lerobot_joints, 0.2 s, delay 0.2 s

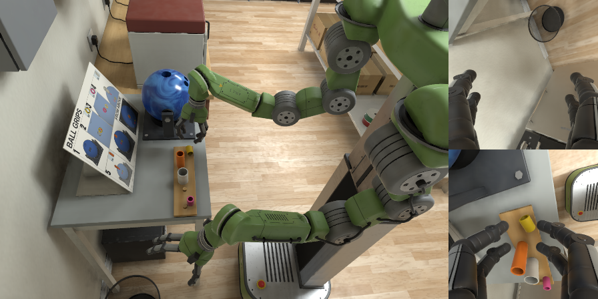R joints 7 -13 60 65 141 130 -41, 522 -218 95, 15 11 -98, -97 20 -12, 38, tips 18 -27 147, 18 27 146, -18 27 147, -18 -27 147. L joints 8 -30 54 84 155 87 124, 540 259 90, 57 8 -82, -77 41 -49, 126, tips 18 74 147, 18 -74 147, -18 -74 147, -18 74 147. Torso joints 813. Camera 475 542 933, -8 -64 -77, -100 2 9
{"right_j1.pos": 7.0, "right_j2.pos": -13.2, "right_j3.pos": 59.9, "right_j4.pos": 64.5, "right_j5.pos": 140.8, "right_j6.pos": 130.0, "right_j7.pos": -40.7, "right_grip.pos": 30, "right_thumb_x.pos": 18.4, "right_thumb_y.pos": -27.4, "right_thumb_z.pos": 146.8, "right_index_x.pos": 18.4, "right_index_y.pos": 27.0, "right_index_z.pos": 146.4, "right_middle_x.pos": -18.4, "right_middle_y.pos": 27.2, "right_middle_z.pos": 146.7, "right_ring_x.pos": -18.4, "right_ring_y.pos": -27.2, "right_ring_z.pos": 146.7, "left_j1.pos": 7.7, "left_j2.pos": -30.2, "left_j3.pos": 54.3, "left_j4.pos": 84.2, "left_j5.pos": 154.6, "left_j6.pos": 87.1, "left_j7.pos": 124.2, "left_grip.pos": 100, "left_thumb_x.pos": 18.4, "left_thumb_y.pos": 74.0, "left_thumb_z.pos": 146.6, "left_index_x.pos": 18.4, "left_index_y.pos": -74.0, "left_index_z.pos": 146.6, "left_middle_x.pos": -18.4, "left_middle_y.pos": -74.0, "left_middle_z.pos": 146.6, "left_ring_x.pos": -18.4, "left_ring_y.pos": 74.1, "left_ring_z.pos": 146.5, "t1.pos": 813.1}

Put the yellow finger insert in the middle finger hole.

{"right_j1.pos": 3.7, "right_j2.pos": -9.1, "right_j3.pos": 64.8, "right_j4.pos": 50.7, "right_j5.pos": 130.7, "right_j6.pos": 134.0, "right_j7.pos": -69.5, "right_grip.pos": 31, "right_thumb_x.pos": 18.4, "right_thumb_y.pos": -27.7, "right_thumb_z.pos": 146.8, "right_index_x.pos": 18.4, "right_index_y.pos": 26.2, "right_index_z.pos": 146.3, "right_middle_x.pos": -18.4, "right_middle_y.pos": 27.2, "right_middle_z.pos": 146.7, "right_ring_x.pos": -18.4, "right_ring_y.pos": -27.2, "right_ring_z.pos": 146.7, "left_j1.pos": 7.6, "left_j2.pos": -30.1, "left_j3.pos": 54.3, "left_j4.pos": 84.1, "left_j5.pos": 154.6, "left_j6.pos": 87.1, "left_j7.pos": 124.2, "left_grip.pos": 100, "left_thumb_x.pos": 18.4, "left_thumb_y.pos": 74.0, "left_thumb_z.pos": 146.6, "left_index_x.pos": 18.4, "left_index_y.pos": -74.1, "left_index_z.pos": 146.5, "left_middle_x.pos": -18.4, "left_middle_y.pos": -74.1, "left_middle_z.pos": 146.5, "left_ring_x.pos": -18.4, "left_ring_y.pos": 74.1, "left_ring_z.pos": 146.5, "t1.pos": 813.1}
